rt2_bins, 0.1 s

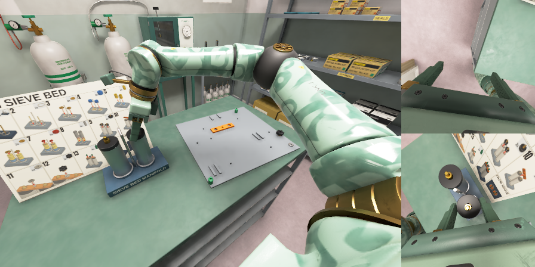R 562 -76 177, 13 39 -91, 95 -33 0, 53. L 407 407 233, 0 0 -100, 0 -100 0, 110. Base. Head -34 40. Camera 160 -48 460, 63 -43 -64, -56 -83 0

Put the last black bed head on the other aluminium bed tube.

0 128 128 128 128 128 128 156 128 128 128 128 128 128 0 128 128 128 128 128
